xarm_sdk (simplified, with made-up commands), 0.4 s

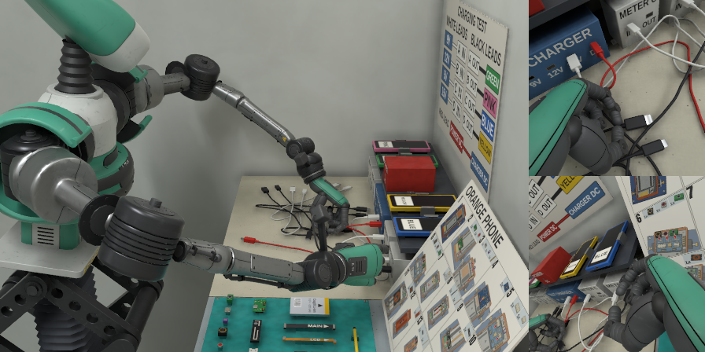R 588 -30 115, -4 96 -29, 100 3 -3, 6, tips 17 31 106, 18 62 108, 6 43 74, -10 40 66, -21 39 60. L 534 256 -2, -17 -34 -92, -98 15 12, 0, tips 18 -37 107, 22 -52 109, 7 -44 71, -10 -40 63, -21 -40 57. Base. Camera 503 -1185 714, -8 93 -36, 100 8 -2
right.set_servo_cartesian([588.3, -30.0, 114.9, -173.4, -73.2, 85.6])
right.set_gripper_position(56)
right.move_thumb(17.5, 31.4, 106.4)
right.move_index(18.4, 62.3, 107.6)
right.move_middle(6.3, 43.3, 74.3)
right.move_ring(-9.6, 40.1, 66.4)
right.move_little(-20.8, 39.1, 59.7)
left.set_servo_cartesian([533.8, 255.8, -1.8, 172.3, -21.3, -96.1])
left.set_gripper_position(0)
left.move_thumb(17.7, -36.9, 106.6)
left.move_index(21.6, -51.9, 108.6)
left.move_middle(6.5, -43.7, 70.7)
left.move_ring(-9.7, -40.3, 62.7)
left.move_little(-21.3, -39.6, 56.7)
base.move(0.0, 0.0, 0.0)

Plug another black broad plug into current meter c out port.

right.set_servo_cartesian([588.7, -29.6, 114.7, -173.3, -73.2, 85.6])
right.set_gripper_position(58)
right.move_index(18.3, 62.4, 107.7)
right.move_middle(6.2, 43.4, 74.9)
right.move_ring(-9.7, 39.5, 66.0)
right.move_little(-20.6, 39.1, 59.7)
left.set_servo_cartesian([530.8, 255.4, 4.0, 172.1, -21.4, -96.0])
left.set_gripper_position(1)
left.move_thumb(18.4, -43.7, 103.1)
left.move_index(20.5, -46.0, 104.8)
left.move_middle(6.5, -43.8, 69.1)
left.move_ring(-9.7, -41.2, 61.2)
left.move_little(-21.3, -39.6, 55.7)
